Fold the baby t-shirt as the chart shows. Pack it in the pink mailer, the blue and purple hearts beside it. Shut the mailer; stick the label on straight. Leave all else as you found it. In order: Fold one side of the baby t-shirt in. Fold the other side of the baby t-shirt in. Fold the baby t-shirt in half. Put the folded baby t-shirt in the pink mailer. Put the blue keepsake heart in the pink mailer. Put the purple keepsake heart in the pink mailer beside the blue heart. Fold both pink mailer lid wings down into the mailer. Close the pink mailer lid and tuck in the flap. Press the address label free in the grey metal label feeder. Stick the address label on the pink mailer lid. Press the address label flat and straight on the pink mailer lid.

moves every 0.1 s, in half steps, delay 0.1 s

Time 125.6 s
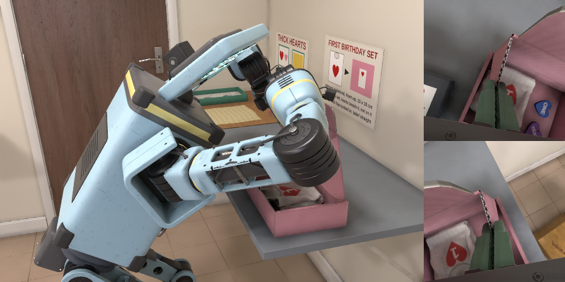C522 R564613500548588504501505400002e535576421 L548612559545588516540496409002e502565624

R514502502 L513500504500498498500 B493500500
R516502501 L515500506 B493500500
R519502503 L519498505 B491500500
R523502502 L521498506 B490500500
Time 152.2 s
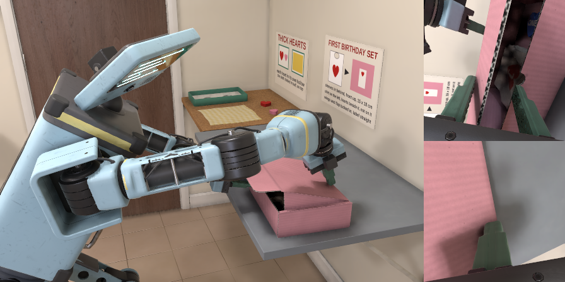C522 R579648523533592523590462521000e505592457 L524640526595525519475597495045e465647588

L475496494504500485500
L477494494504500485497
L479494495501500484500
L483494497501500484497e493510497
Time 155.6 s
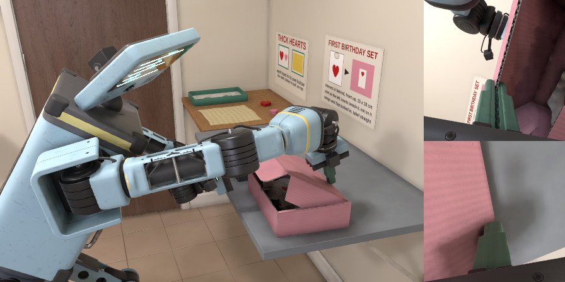C522 R579647523525595520593470522000e505594463 L522627525594471519529596506002e462652590

L511490502502500486500
L509492503503500483500
L509496503503500481500e507490507
L506500501503500479500
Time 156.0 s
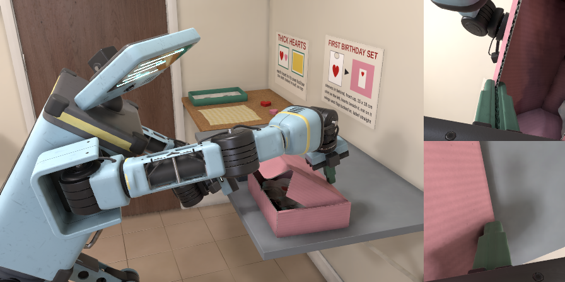C522 R579647523526594520593470522000e505593462 L524625525590461518538592508002e462651591

L504504501504500477500
L504506501504500477500
R500504500 L504506501504500477500
L504506501504500477500
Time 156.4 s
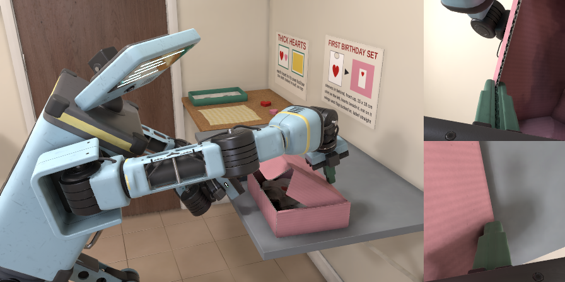C522 R579647523526595520593470522000e505593462 L525626526583448517551585511002e463651591

L504506501505502479500
L502504500504502485500
hold
L500498498
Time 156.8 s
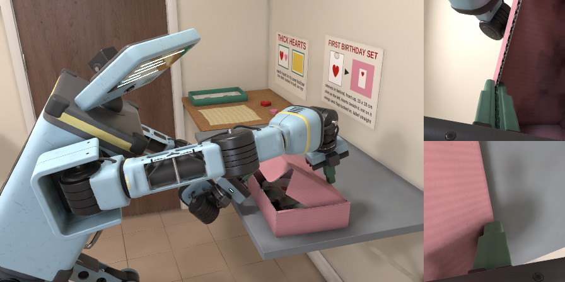C522 R578647523525595520593470522000e505594462 L526627526576437515562577513002e463651590

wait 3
R500506500
R500508500
hold
R502508500
hold
hold
R500508500 L504502499500502500510
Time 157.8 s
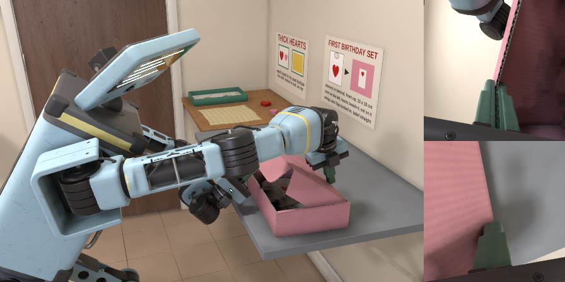C522 R579647523525595520593470522000e505594463 L526627526576437515562577513002e463651590

L506504501498502502511
L511508502499502504500
L513512504499502508505
L513514506498500514500
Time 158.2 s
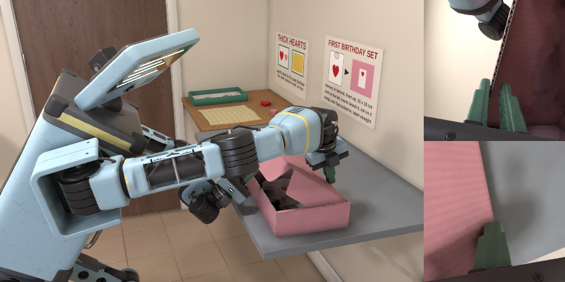C522 R578647523526594520593470522000e505594462 L527628526577438515561579511013e463651590

L513516506497500519505e499498504
L513518506497500521500
L513516506496498523503
L513516504494498525500
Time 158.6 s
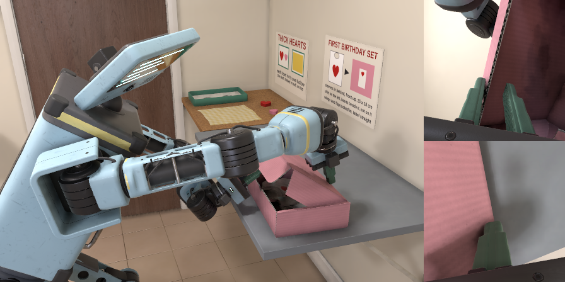C522 R579647523526594521593470522000e505594462 L528630526584447515552585510025e462651591

L513516504495500527504
L513516504495500529500
L511514504495500531503
L511514504495500531500e502496502
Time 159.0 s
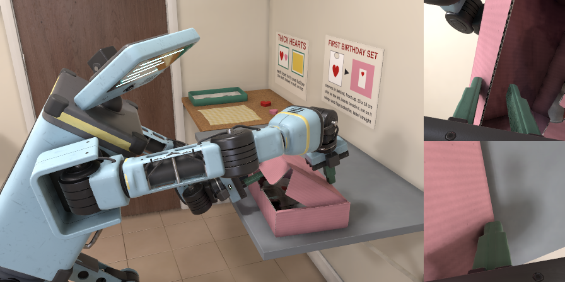C522 R579647523526594521593470522000e505594462 L530632527592464518535593506033e461652591

L511514504495500529500
L511512504495500531500
L509512505494498536500
L509510505494498536503
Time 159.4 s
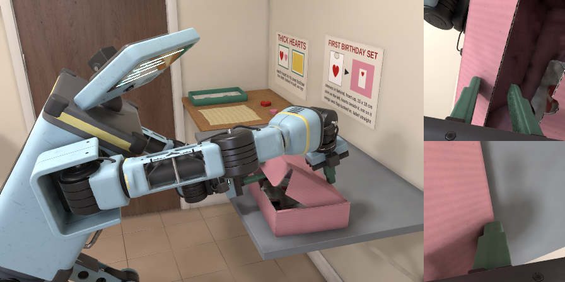C522 R579647523526594521593470522000e505594462 L531634527597486518514599502036e462652591

L507508503494500536504
L507508503494500536500
L505508503494500536503e510488488
L505508503494500536500
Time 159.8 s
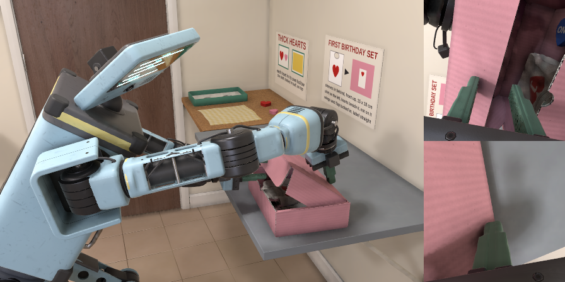C522 R579647523526594521593470522000e505594462 L531635527598511518489599498040e462652588

L505508503494498538503
L503510504494498538500
L500510502494500538504
L500510502494500538500
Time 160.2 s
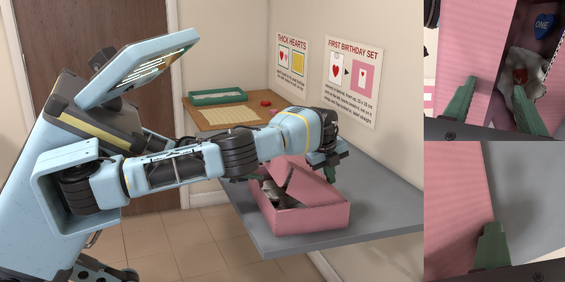C522 R579647523526594521593470522000e505594462 L531636527591537517464593493046e465649584

L500510502494498534500
L502510502496498523500
L503508504498500511500
hold
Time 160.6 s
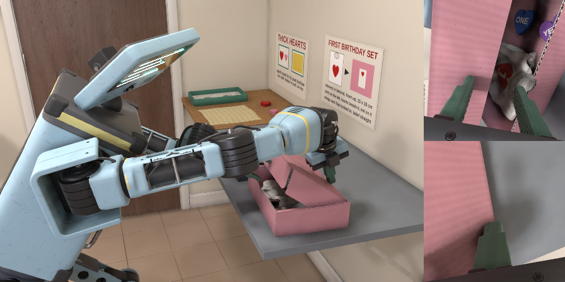C522 R579647523526594521593470522000e505594462 L530636527581556516445583489050e466647579

L505506503
hold
L503510504
L502516502500498502503
R500510500 L500518502
